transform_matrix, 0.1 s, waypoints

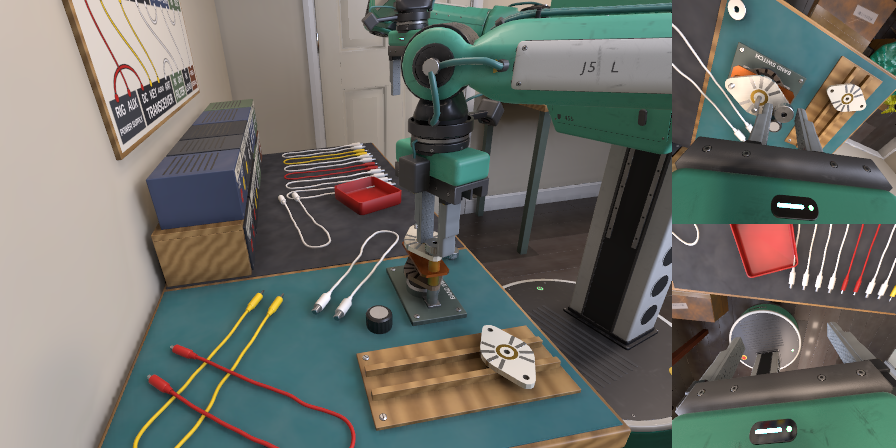R 444 -232 220, 0 0 -100, 0 -100 0, 110. L 676 151 111, 0 1 -100, -1 100 1, 30. Base. Camera 956 490 359, -35 -82 -46, -90 43 -7
right matrix: 1.000 -0.001 -0.002 0.444 -0.001 -1.000 0.001 -0.232 -0.002 -0.001 -1.000 0.220; gripper: 0.110
left matrix: -1.000 -0.005 -0.002 0.676 -0.005 1.000 0.010 0.151 0.002 0.010 -1.000 0.111; gripper: 0.030
base: 0.000 0.000 0.000

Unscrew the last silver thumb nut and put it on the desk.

right matrix: 1.000 -0.001 -0.001 0.445 -0.001 -1.000 0.000 -0.232 -0.001 0.000 -1.000 0.219
left matrix: -0.889 0.457 -0.007 0.676 0.457 0.889 0.013 0.151 0.012 0.009 -1.000 0.111
base: 0.000 -0.001 0.000
